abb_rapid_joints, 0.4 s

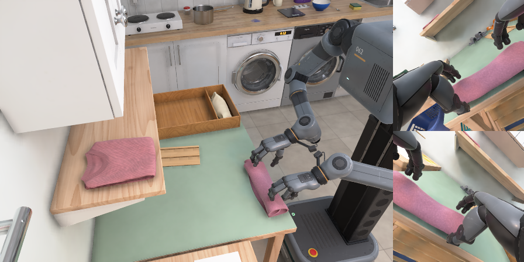R joints 18 34 -77 112 -34 -75 93, 440 -5 874, 36 3 -93, 93 1 36, 69, tips 17 4 124, 27 89 125, 6 90 125, -13 40 67. L joints -21 36 -38 121 -38 -45 69, 435 162 875, 35 -3 -94, -94 -2 -35, 68, tips 16 -5 124, 27 -89 125, 6 -89 125, -13 -40 67. Torso joints 738. Base. Camera 803 715 1699, -10 -76 -64, -98 17 -5
T_ROB_R: MoveAbsJ [18.0,34.2,-76.8,111.5,-34.3,-75.1,92.7], vmax, fine, tool0;
T_ROB_R: g_MoveTo 68.8;
T_ROB_R: Set_thumb [17.1,4.2,123.8];
T_ROB_R: Set_index [27.5,89.4,124.9];
T_ROB_R: Set_middle [5.6,89.6,124.8];
T_ROB_R: Set_ring [-13.1,40.2,66.8];
T_ROB_L: MoveAbsJ [-20.8,35.8,-38.4,121.2,-37.9,-45.2,68.6], vmax, fine, tool0;
T_ROB_L: g_MoveTo 67.7;
T_ROB_L: Set_thumb [16.4,-4.9,123.7];
T_ROB_L: Set_index [27.4,-88.9,125.2];
T_ROB_L: Set_middle [5.6,-89.1,124.9];
T_ROB_L: Set_ring [-13.1,-40.2,66.7];
Set_torso [738.4];
Set_base [0.0,0.0,0.0];

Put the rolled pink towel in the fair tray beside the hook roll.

T_ROB_R: MoveAbsJ [19.8,33.3,-73.5,112.0,-24.7,-75.1,87.9], vmax, fine, tool0;
T_ROB_R: g_MoveTo 76.9;
T_ROB_R: Set_thumb [17.0,-0.4,123.8];
T_ROB_R: Set_index [27.5,92.9,124.9];
T_ROB_R: Set_middle [5.6,93.0,124.8];
T_ROB_R: Set_ring [-13.5,40.6,66.1];
T_ROB_L: MoveAbsJ [-15.1,37.1,-39.1,122.2,-25.7,-51.8,62.7], vmax, fine, tool0;
T_ROB_L: g_MoveTo 75.5;
T_ROB_L: Set_thumb [16.4,-0.4,123.7];
T_ROB_L: Set_index [27.4,-92.4,125.2];
T_ROB_L: Set_middle [5.6,-92.5,124.9];
T_ROB_L: Set_ring [-13.5,-40.5,66.0];
Set_base [-0.2,0.0,0.0];
